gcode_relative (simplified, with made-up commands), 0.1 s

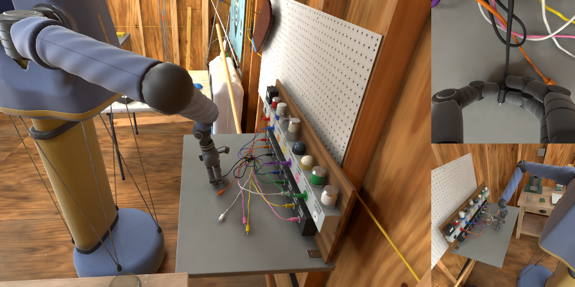R 647 -14 8, 27 8 -96, 24 -97 -1, 11, tips 0 -19 159, 15 13 160, -15 16 160. Base. Camera 874 -969 837, -21 81 -54, 97 26 1

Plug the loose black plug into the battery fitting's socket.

G91 G1 X0.0 Y0.0 Z0.0 A0.0 B0.0 C0.0 S10.2
M100 (index) 0.0 -1.4 0.1
